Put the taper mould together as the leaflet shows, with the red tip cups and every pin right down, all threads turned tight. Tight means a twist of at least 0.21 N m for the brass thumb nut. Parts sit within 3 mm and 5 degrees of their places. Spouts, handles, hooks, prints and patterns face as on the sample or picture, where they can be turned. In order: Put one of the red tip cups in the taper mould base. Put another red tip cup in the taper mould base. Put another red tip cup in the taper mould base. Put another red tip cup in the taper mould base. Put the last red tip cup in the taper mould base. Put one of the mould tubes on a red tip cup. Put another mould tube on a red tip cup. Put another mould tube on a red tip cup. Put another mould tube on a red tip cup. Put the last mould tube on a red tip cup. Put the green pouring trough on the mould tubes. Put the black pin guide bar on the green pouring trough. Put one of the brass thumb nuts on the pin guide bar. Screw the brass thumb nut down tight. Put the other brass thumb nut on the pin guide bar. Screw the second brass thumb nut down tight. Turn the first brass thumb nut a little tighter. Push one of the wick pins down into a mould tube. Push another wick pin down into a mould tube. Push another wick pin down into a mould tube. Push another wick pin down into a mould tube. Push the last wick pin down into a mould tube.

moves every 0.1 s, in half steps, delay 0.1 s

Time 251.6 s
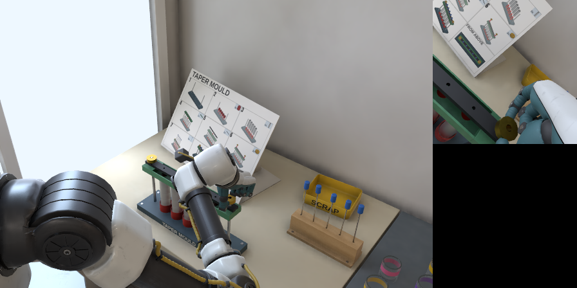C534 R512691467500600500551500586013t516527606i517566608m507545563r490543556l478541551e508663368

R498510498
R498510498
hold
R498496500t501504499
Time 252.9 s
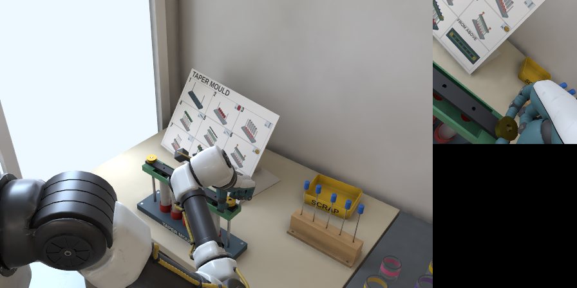C534 R512692467499600500566500575013t517527607i517566608m507545563r490543556l478541551e501668371

R496498498500584498500
R496498498500584498500t500503499i501494498
R496498498500570500500t500501499i500498499
R496498498500550500500t500499500i500501500
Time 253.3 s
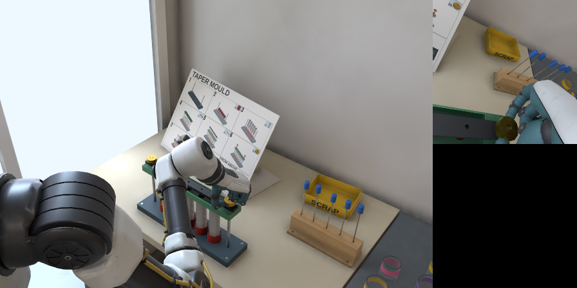C534 R512692467500600501594500533013t517527607i517566608m507545563r490543556l478541551e484673383

R498498498500514498500t500496501i500503500
R500498500498478498500
R502498500500438500500t500498500i500501500
R502496500500410500500t500500499m500500502r500499501l500499501
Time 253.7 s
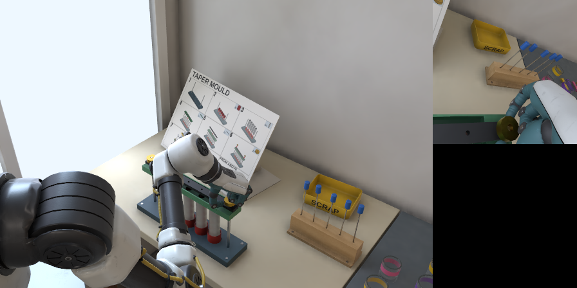C534 R512693467500600500592500540018t517523607i517569608m507545563r490543556l478541551e486673382

R500494498500394500500t500501499m500499506r500499502l501497503
R498494498500390500500r500500505l500498505
R496494500500390500500m500500506r500499504
R496496500500390502500m500500505l500500502
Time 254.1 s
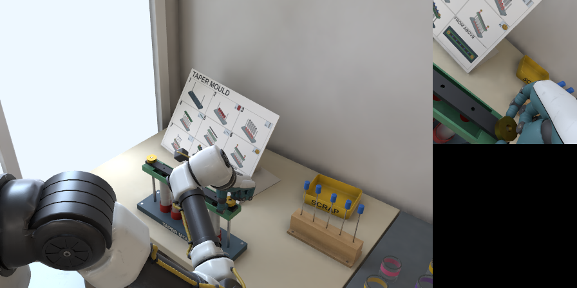C534 R513693467501600499544500590017t517524606i517569608m507544569r490542560l478539555e510661367

R494496503500396502500r500500502l501500502
R494496503502402502500m499500503r500500502
R496494502502410502500
R498494502500416502500m500500501r500500502l500500502
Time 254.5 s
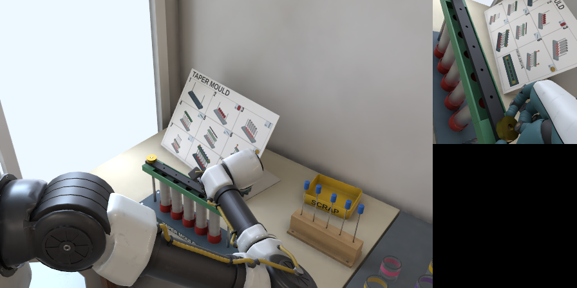C534 R512693467501600500481501598017t517524606i517569608m506544574r490541562l479539557e527641364

R498494502500420502500
R496496502500420502500r500500502l500500502
R496496500500418500500
R496496500500414500500r500499501
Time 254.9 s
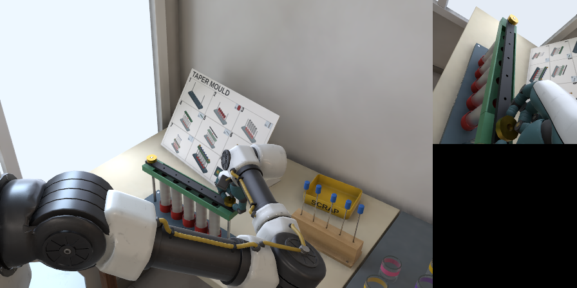C534 R512693468501600500434501575017t517524606i517569608m506544574r490541565l479539559e526640372

R496496500500404500500r500499501
R494496501500402500500t501508500i500497500r500499501
R494496501500418500500t500502500i500498499
R496496498500450500500t500503499i500496499m500500498r500500499l500500499
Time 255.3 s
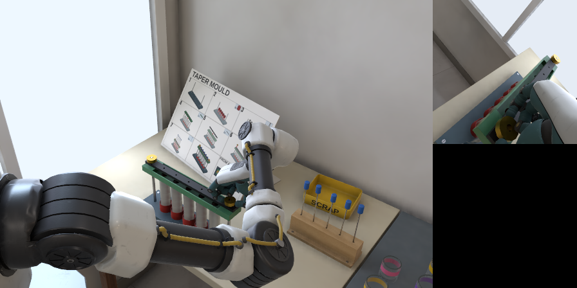C534 R512693468500600500403500525014t518527607i517567608m506544574r490540566l479539559e515647389

R498496498500490500500t500504498i501495498m500500497r500500497l501500497
R500498498500530498500t500505498m500500497
R502498498500570498500t500507498i501495499m500500497r500500497l501501497
R502498496500594498500t500507498m500500497r500500497
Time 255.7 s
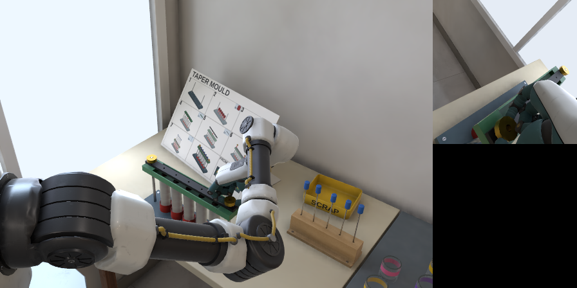C534 R512693468500600500407500536012t517527606i518565607m506544570r491540562l479539556e518646385

R500496496500598500500m500500497l500500498
R498498498500590500500i501495498m500500497r500500497l500500498
R498498498502582500500m500500497l500500498
R498498498502580500500t502506498m500500497r499501497l500501498
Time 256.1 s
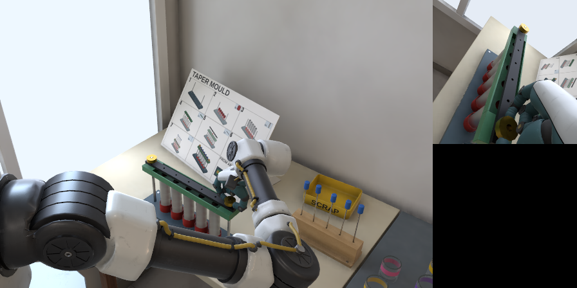C534 R512693468500600499444501583012t516528606i518566607m506544566r491540559l479540553e527639370

R496496498502580500500
R496498498500582500500m500501498l500501498
R496498498500592498500
R498498498500602498500r500501499l500501499
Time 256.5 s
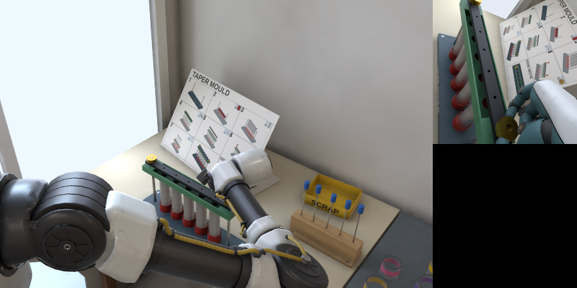C534 R512693468500600499495501600012t517528606i518566607m506545564r490541557l478541551e525644364

R498498500502612498500
R498498500502622498500
R498498498500626498500i500495498m500500499r500502499
R496498498498628498500
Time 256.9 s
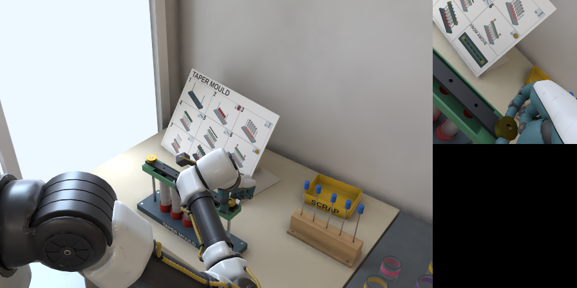C534 R512693467499600501565500576012t517528607i518566607m506545563r490542556l478542551e501667370

R496498500498610498500t501503499i500497499r500501500
R496496500498582498500t499500500i501500500m500500501r500499500
Rt500498500i501502500
R498498498498500498500t500497501i500503500r500499500
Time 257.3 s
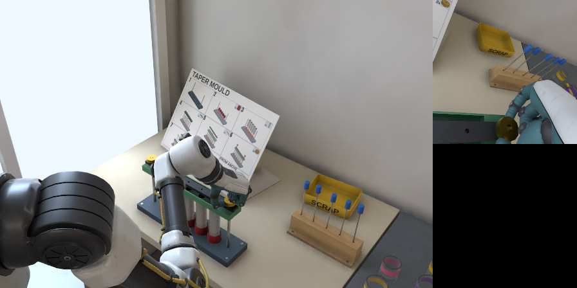C534 R512693467500600501595500530014t516527607i518567607m506545563r490542556l478542551e484673384

R500498498498456498500t501497500
R500498500498414498500
R502496500498388500500m500499503r500498502l500499501
R498496498500376500500m500499505r500497503
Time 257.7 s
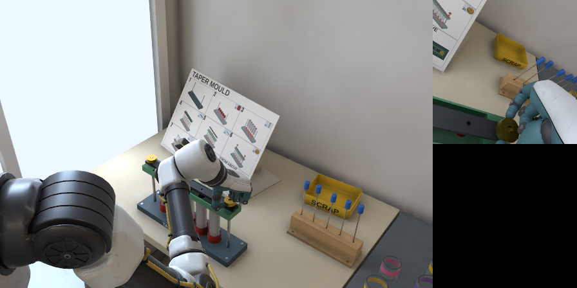C534 R513693468501600500573500569018t517524607i518569607m506544564r490541557l478541551e497670374

R498496498500376500500t499501499m500499505r500498503l500499501
R494496499500378502500l500500501
R494494501500388502500m500500503r500501505l501499505
R496494502500402502500i499500500m500500504l501499505
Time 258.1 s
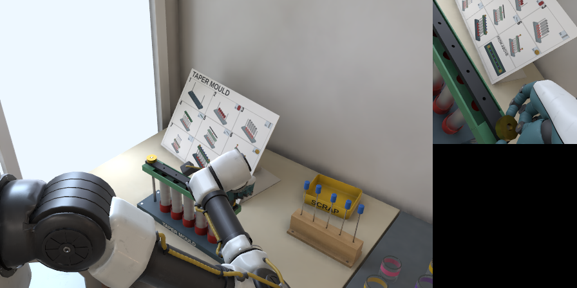C534 R512693467501600500502500600017t517524606i518570607m506543570r490539561l478540554e523647363

R498496502500412500500
R498496502500418500500r500500502l500500502
R498496502500418502500m500500501r500500502l500500502
R498496502500420502500m500500501
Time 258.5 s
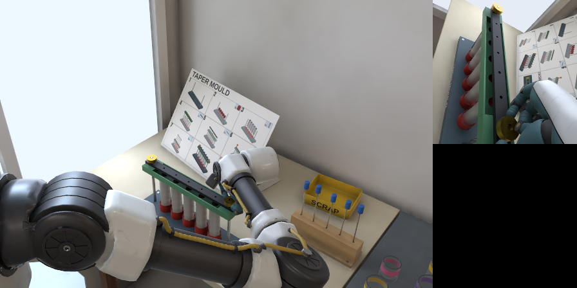C534 R512693468501600500449501586017t517525606i517569607m506543573r490540565l478539558e528638368

R496496502500416502500
R496496500500408500500
R496498500500398500500t501503500m500500501l500500501
R494496499500410500500t501507500
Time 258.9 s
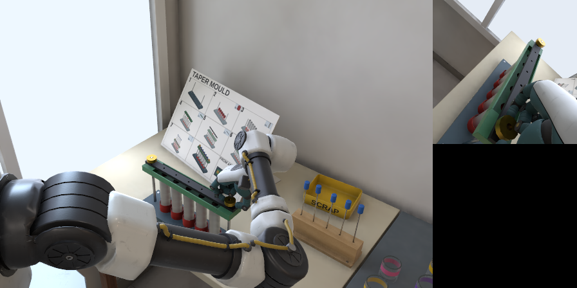C534 R512693468500600500410500543016t517525606i517569607m506543574r490540566l478539559e519646383

R494496499500436500500t500503499i500497499m500500499r500500499l501500500
R496496498500476498500t500503499i501495499m500500497r500500497l501500497
R498498498500514498500t500504498i501494498
R500498498500556498500t500506498m500500497r500500497
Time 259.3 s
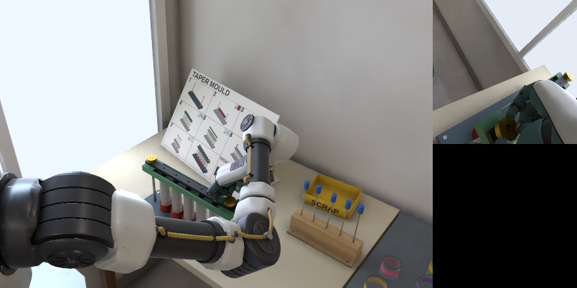C534 R512693468500600500402500521013t518527606i518566607m506543572r490540563l479540557e514647390

R502498498500586498500t500507498i500496499m500500497r500500497l500500498
R502496496500598498500t500506499i500497500m500500497l500500498
R500496496500592500500t500504499m500500497r500500497l500501498
R498498498500584500500t501505498m500500497r500500497l500501498
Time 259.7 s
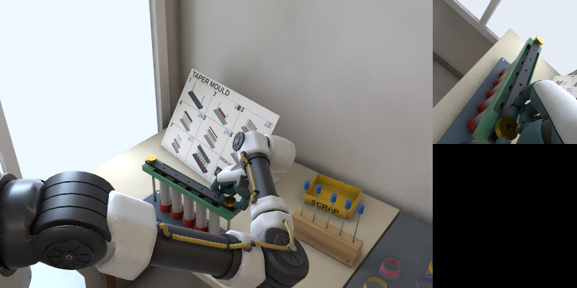C534 R512693468501600500429501571012t516528607i517567607m506543568r490540560l479540555e525641373

R498498500502582500500i501495498m500500497l500501498
R498498500502582500500m500500497r500501498l500501498
R496496498502582500500t502507498i501494499l500501498
R496498498500586502500t501505498i500496499m500501498
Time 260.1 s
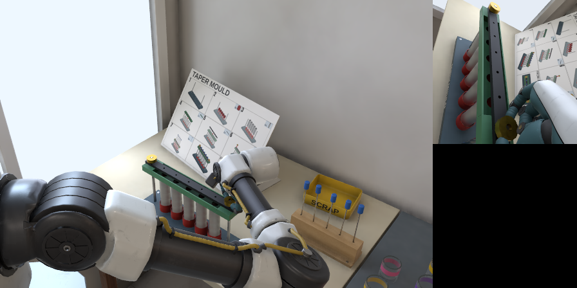C534 R512693468501600500475500597012t517528606i518566607m507544564r491541557l478541552e528639365

R496498498500598500500t502506498r499501499
R498498500500610500500i501495498m500501499
R498498500500618498500t502507498i501494498r499502499l500500499
R498498500500624498500
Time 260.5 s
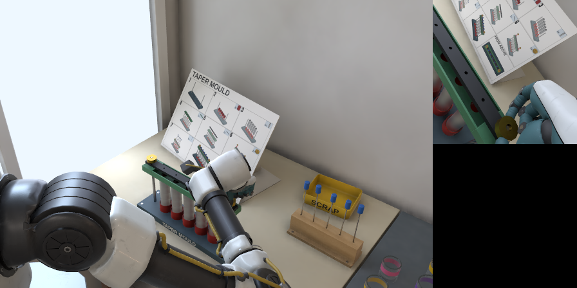C534 R513693467500600501541500591012t518528607i518566607m506545563r490542556l478542551e512660366

R496498498498628500500
R496498498498622500500t500505498i500497499
R496498500498592498500t500502500i500499500
R496498500498560498500t500499500i500501500r500499500
